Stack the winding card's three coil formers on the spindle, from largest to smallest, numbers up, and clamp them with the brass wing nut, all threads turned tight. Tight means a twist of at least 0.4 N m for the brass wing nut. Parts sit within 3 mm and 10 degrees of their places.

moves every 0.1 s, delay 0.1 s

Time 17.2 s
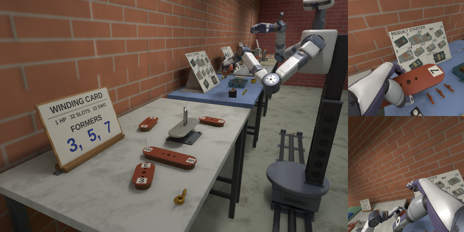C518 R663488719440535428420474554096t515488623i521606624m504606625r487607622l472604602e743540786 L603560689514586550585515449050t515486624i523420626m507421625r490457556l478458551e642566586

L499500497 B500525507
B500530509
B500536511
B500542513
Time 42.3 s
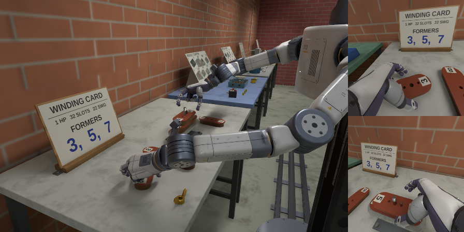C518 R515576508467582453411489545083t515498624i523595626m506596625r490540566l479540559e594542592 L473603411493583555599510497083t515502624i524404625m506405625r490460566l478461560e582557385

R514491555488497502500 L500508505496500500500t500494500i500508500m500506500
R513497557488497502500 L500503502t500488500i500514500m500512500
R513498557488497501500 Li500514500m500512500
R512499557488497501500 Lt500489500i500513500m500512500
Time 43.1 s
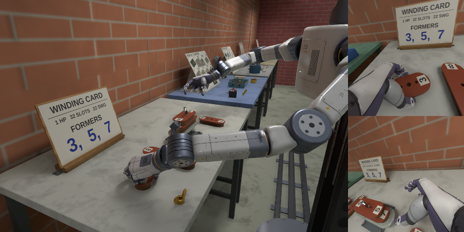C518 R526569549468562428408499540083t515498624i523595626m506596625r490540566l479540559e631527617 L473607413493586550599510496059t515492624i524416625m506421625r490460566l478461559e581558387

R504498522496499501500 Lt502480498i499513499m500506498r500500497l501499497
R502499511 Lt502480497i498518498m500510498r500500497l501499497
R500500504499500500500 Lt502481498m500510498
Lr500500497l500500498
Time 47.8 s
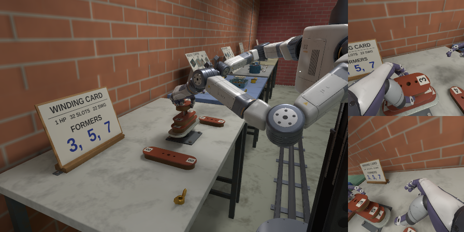C518 R527569556468557424408500539083t515498624i523595626m506596625r490540566l479540559e637522619 L510571498512584553591512461054t515488624i524417625m506422625r490457556l478458551e576559401

L500507500t503479498
L500506500
L500506500
L500506500
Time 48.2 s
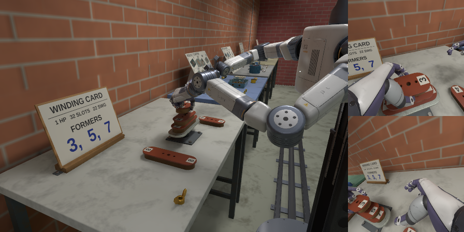C518 R527569556468557424408500539083t515498624i523595626m506596625r490540566l479540559e637522619 L510574498512584553591512461054t515488624i524417625m506422625r490457556l478458551e577560401

L500506500
L500505500
L500504500
hold
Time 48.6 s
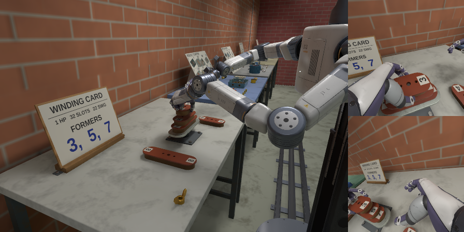C518 R527569556468557424408500539083t515498624i523595626m506596625r490540566l479540559e637522619 L510576499512584553591512461054t515488624i524417625m506422625r490457556l478458551e577561401

hold
hold
L500504500
L501507500
L501509500
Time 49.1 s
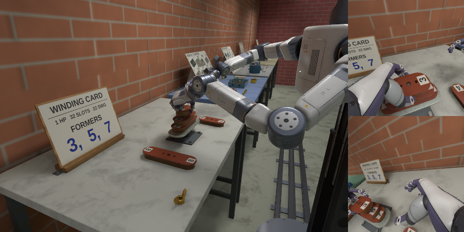C518 R527569556468557424408500539083t515498624i523595626m506596625r490540566l479540559e637522619 L510577499512584553591512461054t515488624i524417625m506422625r490457556l478458551e577562401

L500507500501500500500t502484498i499512499m500505499
Lt501495500i500504500m500502500
L500501500t500501500i500499500m500499500
Lt500503500i500497500m500497500
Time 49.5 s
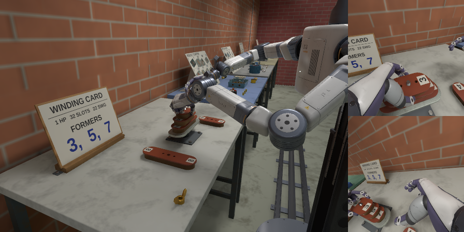C518 R527569556468557424408500539083t515498624i523595626m506596625r490540566l479540559e637522619 L510580499512584554591512461055t515489624i524417625m506422625r490457556l478458551e579563401

Lt500504500i500495500m500495500
Lt500514500i500486500m500482500r500500503l500501504
Li500489500m500480499r500501504l500501503
Lt500508500i500495500m500488500r500502507l501502506
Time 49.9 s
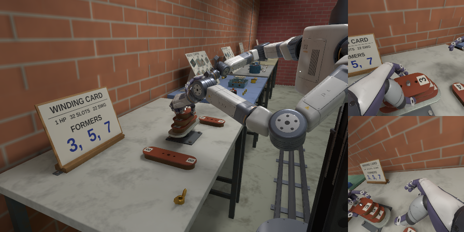C518 R527569556468557424408500539083t515498624i523595626m506596625r490540566l479540559e637522619 L510580499512583554591513461068t515495624i524410626m506415625r490457556l478459551e579563401

Lt500501500m500498500r500501504l500501503
Lr500499504l500500503
Lr500500502l500500502
Lr500500502
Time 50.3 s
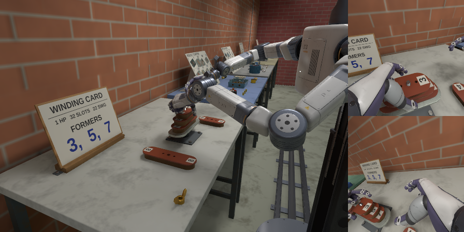C518 R527569556468557424408500539083t515498624i523595626m506596625r490540566l479540559e637522619 L510580499512583554591513461084t515503624i524405626m506404625r490459563l478460557e579563401

hold
Lr500500501l501500501
Lr500501501
hold
L500497498r500501501
L499490495l500501501
L498484491502500501500
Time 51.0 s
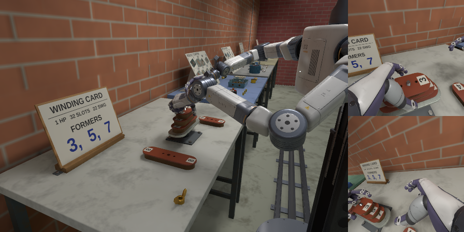C518 R527569556468557424408500539083t515498624i523595626m506596625r490540566l479540559e637522619 L510579498512583554591512461083t515502624i524405626m506404625r490460566l479460559e579563401

L498482489506500503500
L499487482508500507500t500489500i500511500m500512500
L500493472508500513500
L500501461504499517500t500489500i500510500m500512500
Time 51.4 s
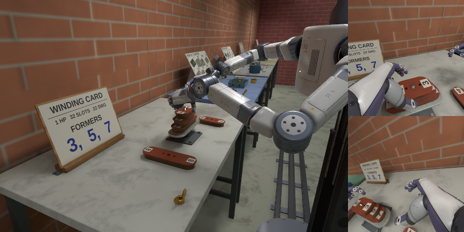C518 R527569556468557424408500539083t515498624i523595626m506596625r490540566l479540559e637522619 L509573495508580559591518462079t515501625i524407626m506406626r490460566l478461560e580563397

L500505454500499519500t500490500i500510500m500512500
L500508452496498520500t500490500i500511500m500511500
L500509452495498520500t500490500i500504500m500505500
L501511451494498520500t500498500i500505500m500503500e529495462
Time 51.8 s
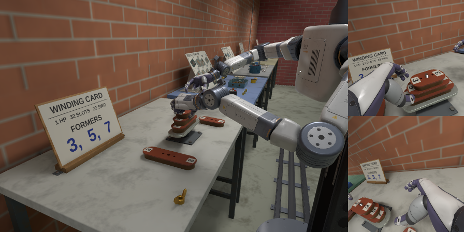C518 R527569556468557424408500539083t515498624i523595626m506596625r490540566l479540559e637522619 L508575476485579559583542463046t515485625i524423626m506424626r490460566l478461560e590566383

L500511448494498519500t500497500
L500511446493498517500i499504499m500503499
L499511444492499515500t501490499i499506499m500506499r500500498l500499498
L499511444491499512500t500499500i500500499m501500500r500500501l500499500
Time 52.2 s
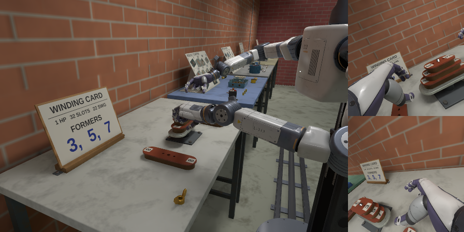C518 R527569556468557424408500539083t515498624i523595626m506596625r490540566l479540559e637522619 L507579456465578552571558461039t515481625i524427625m506427625r490460566l478461560e601563369

L498511443490499508500i500498500r500500501
L498511443489499504500r500500501l501500501
L496510442488499500500m500499500
L496510442487498495500
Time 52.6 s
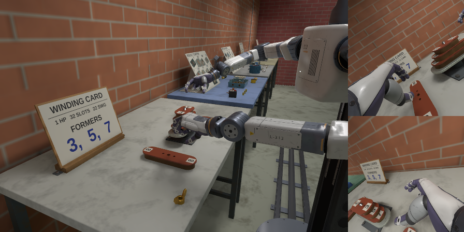C518 R527569556468557424408500539083t515498624i523595626m506596625r490540566l479540559e637522619 L506583434456580541566559454039t515480625i523426625m507426625r490460566l479461560e607550356

L495509443486498491500
L496509446485499488500
L496509447485499486500
L496509448485498485500
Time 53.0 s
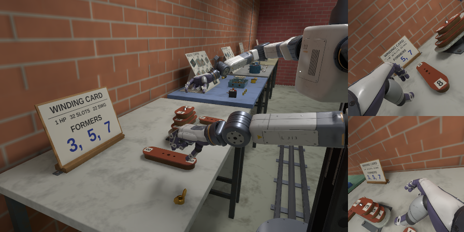C518 R527569556468557424408500539083t515498624i523595626m506596625r490540566l479540559e637522619 L505587415463589526572545447039t515480625i523426625m507426625r490460566l479461560e609538350

L495510450486498485500e492488500
L495512454486498485500
L495516463489499485500
L496520473491500486500
